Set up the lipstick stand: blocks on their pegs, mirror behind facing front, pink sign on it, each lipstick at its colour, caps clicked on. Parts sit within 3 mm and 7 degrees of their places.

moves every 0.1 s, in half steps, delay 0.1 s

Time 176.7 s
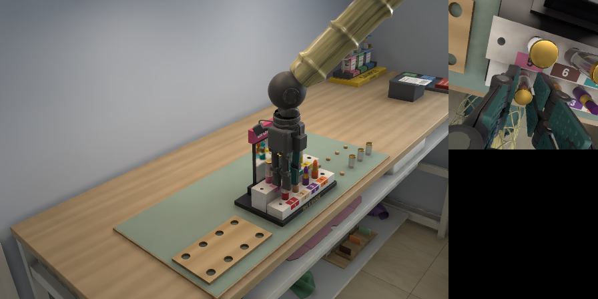C526 R535634484500600501568500573029e628499486

hold
R500490500e507500504
R500474500e516496501
R504458501e528488497
R510444507e541486495
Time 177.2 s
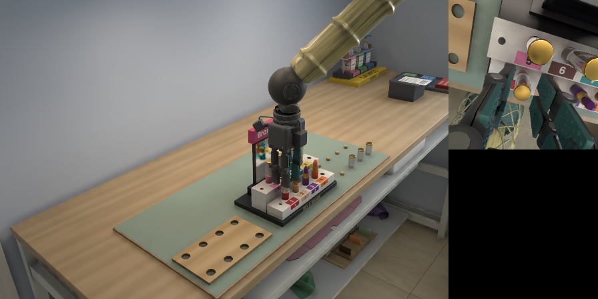C526 R536629484499600500568500573029e631498486

R521442521e554488502
R539450538e565492511
R554468553e572498518
R566484564e577506525
R573498571e577512527
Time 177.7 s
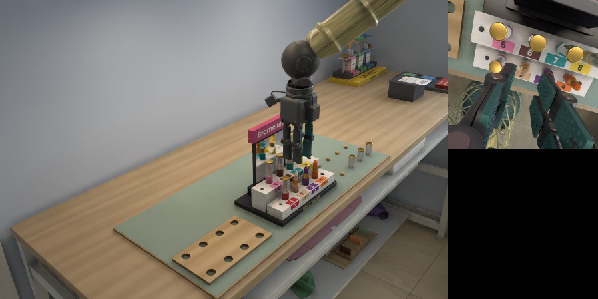C526 R547618495499600501568500573029e649497489

R576508571e574516528
R574516570e568520528
R573522571e565522528
R573528571e561524526
R573530571e558526523
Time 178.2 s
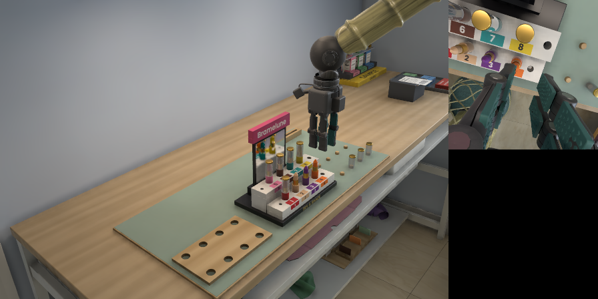C526 R567622515499600500568501573029e669502497

R571532567e555526523
R571536567e553528524
R567540566e548530522
R563540562e543530519
R553536552e534526517
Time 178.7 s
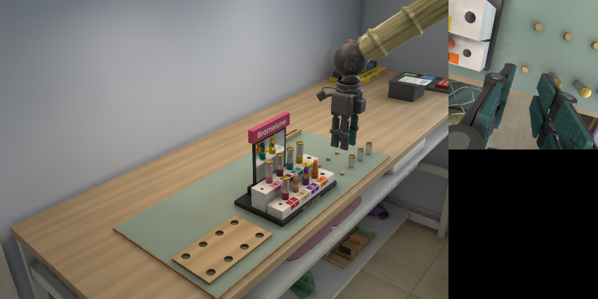C526 R586632533499600500568501573029e684511504

R543532542e524520515
R530528529e514516511
R517522517e506510508
R509514508
hold
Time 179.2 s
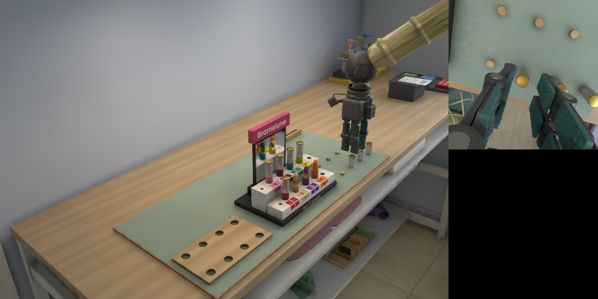C526 R593639540499600500568500573029e688515507

hold
hold
R499512496
R499526496
R497536497
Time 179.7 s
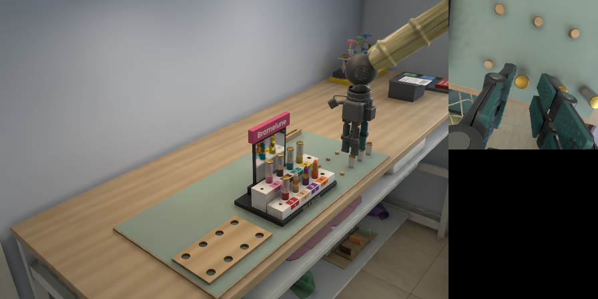C526 R593642540500600501568500573029e686515508

R497540497
R499532499e487512513
R499522499e493512510
R500510500
hold
